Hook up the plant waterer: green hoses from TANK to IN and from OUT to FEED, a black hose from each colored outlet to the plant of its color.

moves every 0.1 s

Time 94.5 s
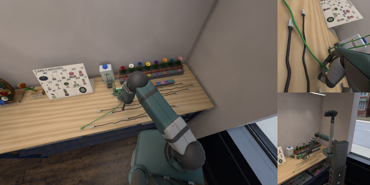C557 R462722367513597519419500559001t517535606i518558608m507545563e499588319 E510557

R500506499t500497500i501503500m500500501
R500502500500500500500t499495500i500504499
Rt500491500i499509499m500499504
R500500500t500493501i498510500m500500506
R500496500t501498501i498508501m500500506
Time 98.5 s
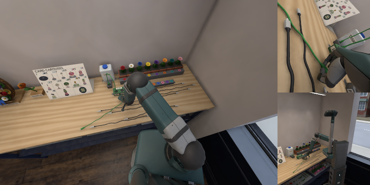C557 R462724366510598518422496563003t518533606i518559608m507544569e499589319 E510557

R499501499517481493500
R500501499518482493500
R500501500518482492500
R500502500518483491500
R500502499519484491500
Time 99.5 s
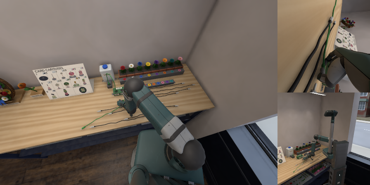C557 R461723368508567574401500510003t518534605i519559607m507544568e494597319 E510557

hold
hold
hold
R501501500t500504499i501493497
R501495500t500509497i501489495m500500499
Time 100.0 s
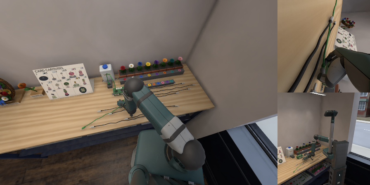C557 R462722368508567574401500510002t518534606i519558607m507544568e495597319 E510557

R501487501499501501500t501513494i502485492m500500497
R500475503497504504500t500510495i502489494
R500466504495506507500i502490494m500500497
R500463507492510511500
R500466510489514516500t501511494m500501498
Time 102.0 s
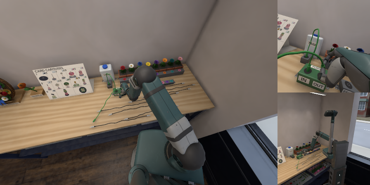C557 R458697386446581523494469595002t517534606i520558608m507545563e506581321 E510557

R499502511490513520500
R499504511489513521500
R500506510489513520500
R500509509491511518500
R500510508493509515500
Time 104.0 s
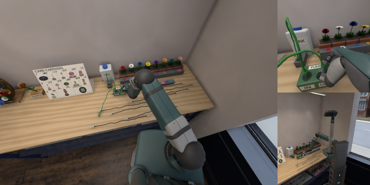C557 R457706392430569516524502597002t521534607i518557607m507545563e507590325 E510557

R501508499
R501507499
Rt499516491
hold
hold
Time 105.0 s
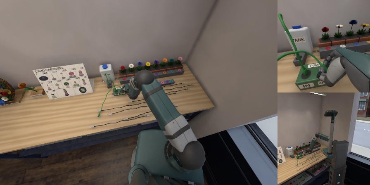C557 R457708392430570516524502597001t521535606i518557607m507545563e506592326 E510557

R499505498
R499508498t499518490
R500511497
R501513497
R500511498500500500500
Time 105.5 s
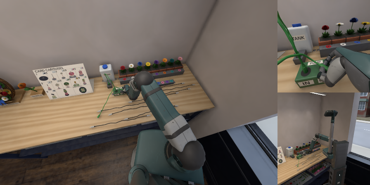C557 R457710392430569516524501597001t520536606i518557608m507545563e506594326 E510557

hold
R500509498
hold
hold
hold
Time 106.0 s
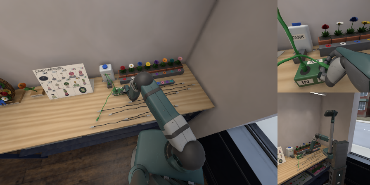C557 R457712392430569516524501597000t519536606i519555606m507545562e506595326 E510557

hold
hold
hold
hold
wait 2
R499503499
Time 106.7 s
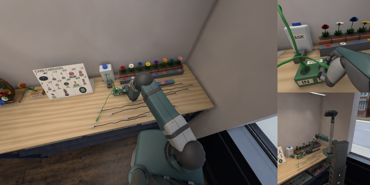C557 R457712391430569516524501597000t519536606i519555606m507545562e505595326 E510557

R499502499t500513493i503487493
R499501499t500505498i501495498
R500500499t500499500i500501500
R500500500t501497501i500503500
Rt500496500i499504499
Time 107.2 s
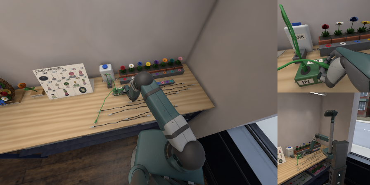C557 R457711391430570516524502597002t519534607i519557606m507545563e506595326 E510557

R499498500502502504500t499492500i499508500m500498504
R499496500505503509500t499492500i499507501m500499505
R499496501506504511500t498494500m500498509
R499496501506504511500t499501500m500498507
R499496501506503511500m499499507
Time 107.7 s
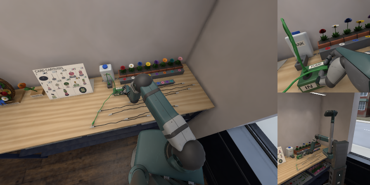C557 R456709392421555526529498596012t517526607i518565607m507542572e505599327 E510557

R499496501506503511500m499501505
R499496501505503511500m499502505
R500496500505502511500m500502503
R500497500504501507500m500501501
Rm500500498
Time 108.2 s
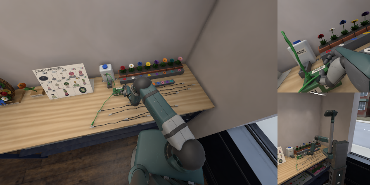C557 R456706393414539533533495594011t517528607i518565607m506544577e505605327 E510557

hold
Rm500500498
hold
R501497501
R501493501t500505500i500496501
R501492501
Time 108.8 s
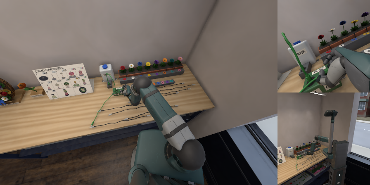C557 R456705393414539533533495594010t517529607i518564608m506544575e505604327 E510557

R501493501i500495500
R501496501499500500500i501494500
Rt501501500i501494500
Rt501502500i501495500
Rt500503500i500494500
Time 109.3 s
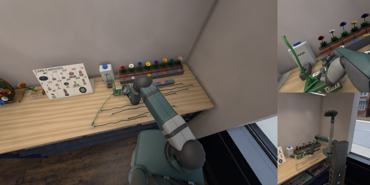C557 R456703393414539533534496594001t518534607i519556608m506543575e505602327 E510557

Rt500503500i501495500
Rt500503500
Rt500503500i500498499
R500501500t500503499
R500502500t500504499
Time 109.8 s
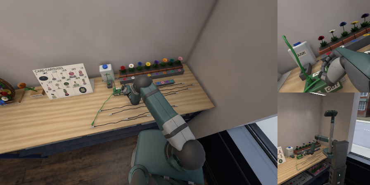C557 R456703393414539533534495594000t518538607i519552608m506543575e505602327 E510557

R499504500t500505500
R499506500t500500499
R500508499t500501498i501497498m500500498
R500508499t500501498m500500497
R500508499m500500497
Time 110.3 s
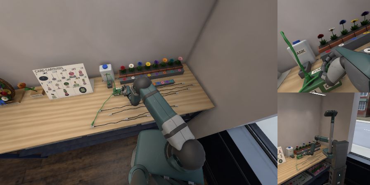C557 R456707393414539533534496594000t518540606i520551607m506544573e505605327 E510557

R499505500m500500497
R498502501m500500497
R500502502t500503499i500497499m500500497
R502502501t500502500i500498499
R504501499t500507497i501493496
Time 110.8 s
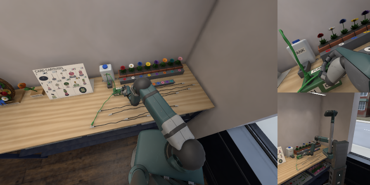C557 R456708393414539533534495594000t519539606i519551608m506544568e505607328 E510557

R503501497t500512494i502489493m500500499
R500501497t500512493i502489493m500500497
R497501498t500507496i501494496
R498501500t499502498i500498499m500500497
R500501502t499500499i500501500m500500497
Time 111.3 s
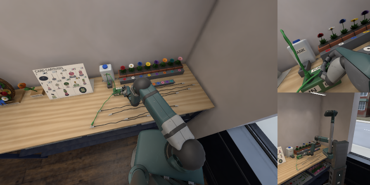C557 R456708392414539532533495594000t519540606i520550607m506544565e504606328 E510557

Rt499500499m500501499
Rm500500502
Rt500505497i501495497m500500504
Rt501511494i502490493m500500502
Rt501512493i502489492m500500499
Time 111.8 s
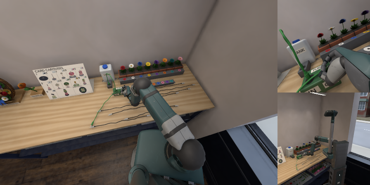C557 R456708393414539532533495594000t519540605i520551607m506544567e505607328 E510557

Rm500501497
Rt501513493i503488492
R500500500
Rt501509495i502492494m500500501
Rt500499499i500503498m500501504
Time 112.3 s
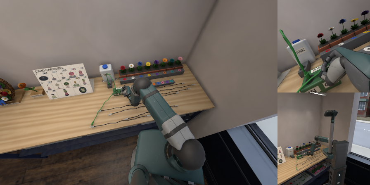C557 R456708393414539532533496594000t518540605i519551607m506545564e505606328 E510557

Rt499490501i498513500m500499505
Rt499488503i498514501m500499508
Rt499488503
Rt500495500m500499504
Rm500500502
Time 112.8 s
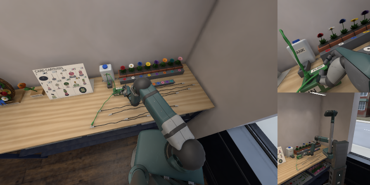C557 R456708393414539532533496594012t517528607i517566608m506544573e505606327 E510557

Rt500501499
hold
R500499500
R500497500
R500496500
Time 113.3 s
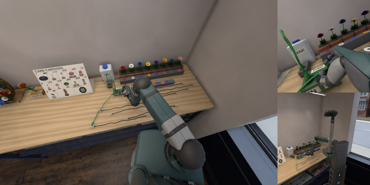C557 R456707393414539532533496594011t517528606i517566608m506544574e505606327 E510557

R500497500
hold
hold
R502495501500498492500
R504491502500496483500i500499500
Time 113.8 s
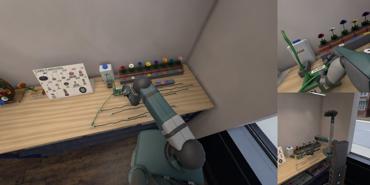C557 R456706393416544532532494594011t517528606i517566608m506544574e505603327 E510557

R504490502500494479500
R504492502500493478500
R503493502499491477500
R504495502498490477500
R504495503498489478500
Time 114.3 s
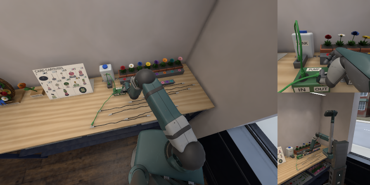C557 R459703394437575520513485598011t517529606i517565608m506544574e508589325 E510557

R504496503498488478500
R504497503498488479500
R504497503498487480500
R503497503497486480500
R503497503496485480500
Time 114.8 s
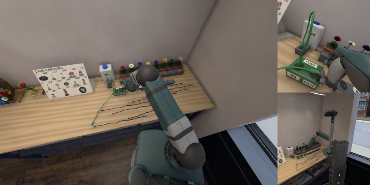C557 R462702395469595505484489598011t517529606i517565608m506544574e509582324 E510557

R504497503496484481500
R504497502497485484500
R502498501498491490500
hold
hold
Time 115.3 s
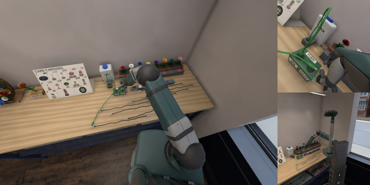C557 R464702395492600497463500593011t517529606i517565608m506544574e510581323 E510557

R493504498500499500500
R487509495500497500500
R483513493500497500500
R483516492500497500500
R488514495500497500500
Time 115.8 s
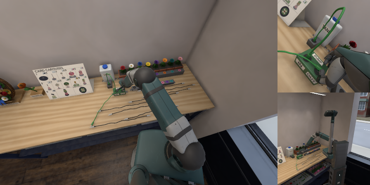C557 R458707393492600496459500591011t517529606i517565608m506544574e506586323 E510557

R494513497t501505500i501495500
R497510499
R499507499t500504500i500495500
R499503500i500495500
R500502500t500501500i501495500
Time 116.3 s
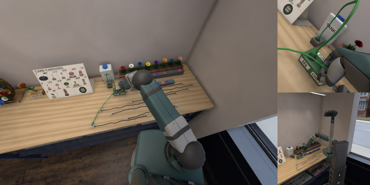C557 R456712392492600496457501590004t518533606i518560608m506544574e504590324 E510557

Rt500498500i500499499
Rt500499499i500499498m500500498
Rt500501499i500497499m500500497
Rt500503499i500498500m500500497
Ri500498500m500500497
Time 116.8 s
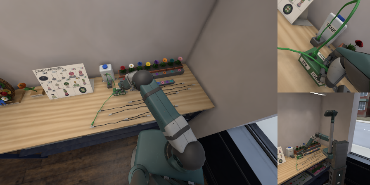C557 R456712392492600496457500590003t518533606i518558608m506544571e504590324 E510557

R500501500501498499500m500500497
R500501501506492496500t500501500
R500501502511485493500
R500501502513483492500
R500501502514482491500
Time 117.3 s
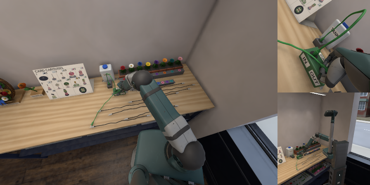C557 R456712393500600509441493581002t518534606i518558608m506544568e504590324 E510557

R500501502514482490500
R500501502514483490500
R500502502514483490500
R500502502515483489500
R500502502515484489500
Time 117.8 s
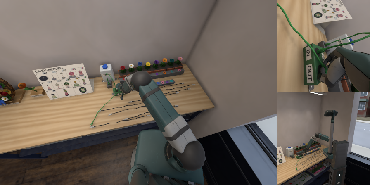C557 R456711395512592537417488555002t518534605i518559608m506544568e503591323 E510557

R500502502515485489500
R500502503516485489500
R500502503517485488500
R500502502516485488500
R500502501515487489500
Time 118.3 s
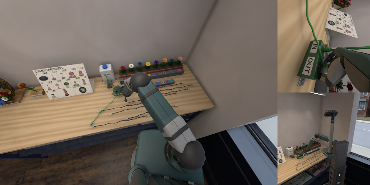C557 R456710397515574565404495527002t518534606i518559608m506544568e501593323 E510557

R501502501510492492500
R501503500t500501499i501496498
hold
hold
hold
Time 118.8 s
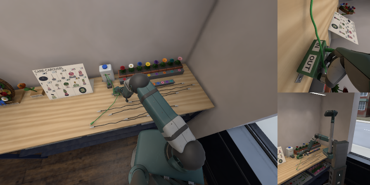C557 R455710398514568572402499520002t518533606i518558608m506544568e500594323 E510557

hold
Rt500505498i501494497
R502501501t501510495i502489494m500500499
R503495501t502515492i503486491m500500498
R503488501501500500500m500500497
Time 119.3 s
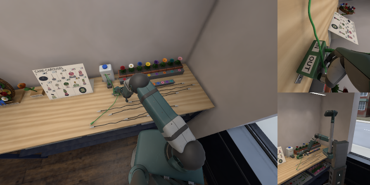C557 R455710397514568572402499520001t518534606i518557608m506544567e500593322 E510557

R503480502498504505500i503486491m500500497
R504478502494509511500
R504482502492512515500m500501498
R504489501490514517500
R503493500490514518500
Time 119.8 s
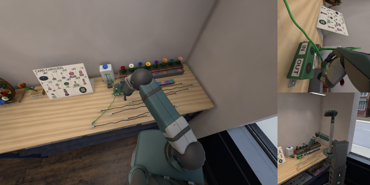C557 R457701397510577563407484535001t518534606i519557608m506545564e503585321 E510557

R502494499490514519500
R502496499490514519500
R502497499490514519500
R502497498490513519500
R501497498490513519500
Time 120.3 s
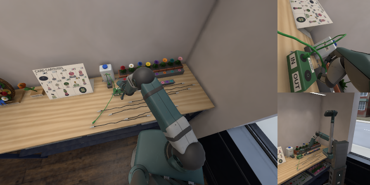C557 R457699396492590544433463564001t518534606i519557608m506545563e505584322 E510557

R501496499490513519500
R501497499490513519500
R501498498490513520500
R502498498490513520500
R502498498490512520500
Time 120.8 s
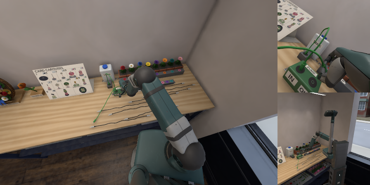C557 R457698395470590532463458583001t518534606i519557608m506545563e506584323 E510557

R501499499490512520500
R501500499490512520500
R502500498490512520500
R502501498490512520500
R502503498490511521500
